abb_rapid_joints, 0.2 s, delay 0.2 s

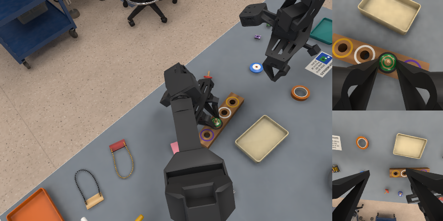R joints 62 15 77 -1 88 61, 268 -86 1051, 3 0 -100, -2 100 0, 66. L joints 45 51 51 25 93 57, 364 47 892, -47 -13 -87, -24 97 -1, 28. Camera 175 365 1541, 42 -35 -84, -78 -61 -14
T_ROB_R: MoveAbsJ [62.2,14.8,76.8,-1.2,87.6,60.8], vmax, fine, tool0;
T_ROB_R: g_MoveTo 66.0;
T_ROB_L: MoveAbsJ [44.8,50.7,51.1,25.1,93.4,56.8], vmax, fine, tool0;
T_ROB_L: g_MoveTo 27.9;

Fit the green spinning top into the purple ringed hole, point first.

T_ROB_L: MoveAbsJ [44.4,48.1,51.4,24.9,95.5,57.3], vmax, fine, tool0;
T_ROB_L: g_MoveTo 17.9;
